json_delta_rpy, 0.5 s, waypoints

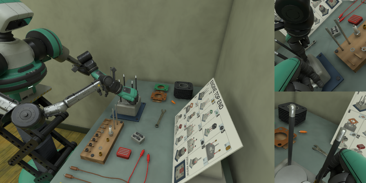R 589 153 96, -2 37 -93, 98 18 5, 1, tips 15 36 124, 16 60 126, 7 43 67, -10 41 60, -21 40 54. L 422 136 129, -1 0 -100, -98 18 1, 9, tips 15 -30 124, 15 -65 125, 6 -43 74, -10 -40 66, -22 -39 59. Base. Camera 816 -555 582, -23 84 -49, 96 26 -1

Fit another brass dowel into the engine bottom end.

{"right": {"position": {"x": -3.0, "y": 1.7, "z": 0.2}, "grip": 0.00, "thumb": {"thumb_x": 0.1, "thumb_y": 4.2, "thumb_z": -1.0}, "index": {"index_x": 0.7, "index_y": -4.7, "index_z": -1.2}, "middle": {"middle_x": -0.1, "middle_y": -0.1, "middle_z": -0.2}, "ring": {"ring_x": -0.1, "ring_y": 0.3, "ring_z": -0.2}, "little": {"little_x": 0.1, "little_y": -0.5, "little_z": -0.1}}, "left": {"position": {"x": 0.1, "y": 0.0, "z": -0.1}, "thumb": {"thumb_x": 0.2, "thumb_y": -0.5, "thumb_z": 0.1}, "index": {"index_x": -0.7, "index_y": 0.4, "index_z": -0.3}, "middle": {"middle_x": 0.0, "middle_y": 0.0, "middle_z": -0.4}, "ring": {"ring_x": 0.0, "ring_y": 0.0, "ring_z": 0.2}, "little": {"little_x": 0.2, "little_y": 0.0, "little_z": -0.1}}, "base": {"forward": 0.0, "left": 0.1, "turn_left": 0.0}}
